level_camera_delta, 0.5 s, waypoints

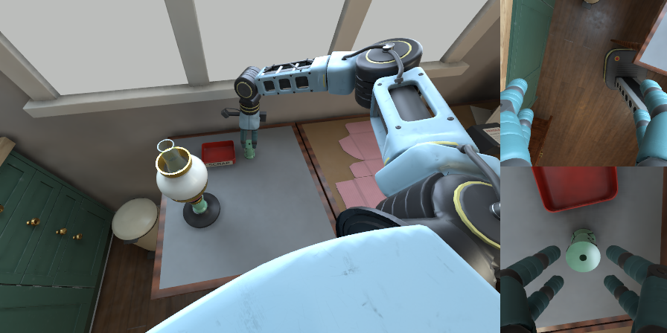R -1 523 476, 0 100 0, 6 0 100, 46, tips 19 -31 131, 19 31 131, -19 31 131, -19 -31 131. L -518 161 -71, 0 100 0, 88 0 47, 112, tips 19 66 131, 19 -66 131, -19 -66 131, -19 66 131. Base. Head -28 56. Camera 622, 0 83 56, 100 0 0

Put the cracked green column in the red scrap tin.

R498531499500500500501t500500500i500500500m500500500r500499500 L500500500500500500500 B500500500 E501500
